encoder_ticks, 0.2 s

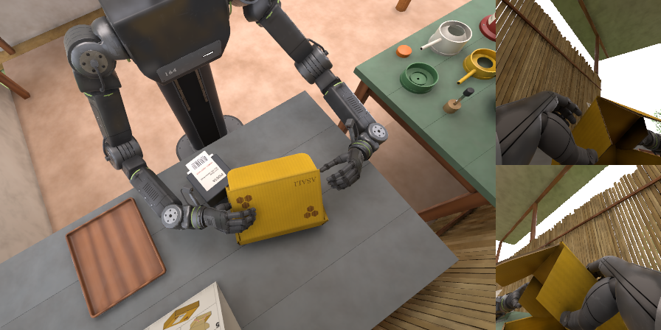R joints 12 21 -16 90 125 -41 -51, 531 -69 132, 15 96 -24, 71 7 70, 45, tips 13 12 104, 18 70 105, 3 69 105, -10 67 103, -23 63 92. L joints 35 29 -23 55 141 -74 -56, 568 164 136, -14 -96 -26, -66 28 -69, 51, tips 13 -9 105, 19 -75 106, 3 -70 105, -10 -70 102, -23 -72 92. Torso joints 709. Base. Camera 683 -113 800, -35 15 -92, 51 86 -6
2187,2284,1871,3077,3474,1580,1464,45,13,12,104,18,70,105,3,69,105,-10,67,103,-23,63,92,2447,2375,1781,2678,3652,1206,1409,51,13,-9,105,19,-75,106,3,-70,105,-10,-70,102,-23,-72,92,709,0,0,2048

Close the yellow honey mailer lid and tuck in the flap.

2185,2295,1866,3085,3455,1580,1451,30,13,14,105,18,67,105,3,66,105,-10,66,102,-23,64,92,2512,2465,1717,2828,3537,1315,1556,59,13,-3,105,18,-76,106,3,-76,105,-10,-76,102,-23,-77,91,709,0,0,2048
